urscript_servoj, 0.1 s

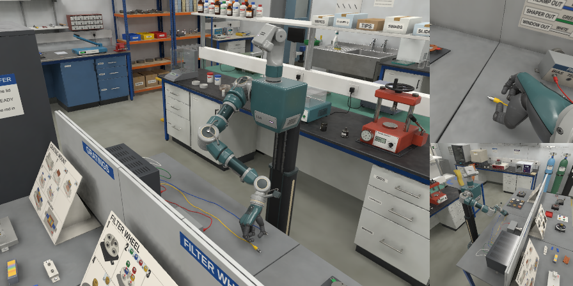R joints 64 -9 -117 84 -164 67 -41, 413 283 35, 4 44 -90, 100 -8 0, 11, tips 17 28 106, 18 66 108, 6 43 74, -10 40 66, -21 39 59. Torso joints 844. Base. Camera 1210 961 946, -59 -69 -42, -77 64 1
servoj([1.1099, -0.1648, -2.0477, 1.4593, -2.8648, 1.1635, -0.7236])
rq_move(225)
set_thumb([0.017, 0.028, 0.106])
set_index([0.018, 0.066, 0.108])
set_middle([0.006, 0.043, 0.074])
set_ring([-0.010, 0.040, 0.066])
set_little([-0.021, 0.039, 0.059])
set_torso([0.844])
set_base([0.000, 0.000, 0.0000])

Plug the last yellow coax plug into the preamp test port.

servoj([1.1038, -0.1679, -2.0513, 1.4410, -2.8670, 1.1478, -0.7258])
set_thumb([0.017, 0.029, 0.106])
set_middle([0.006, 0.044, 0.074])
set_little([-0.021, 0.039, 0.060])
set_base([0.000, 0.000, -0.0001])
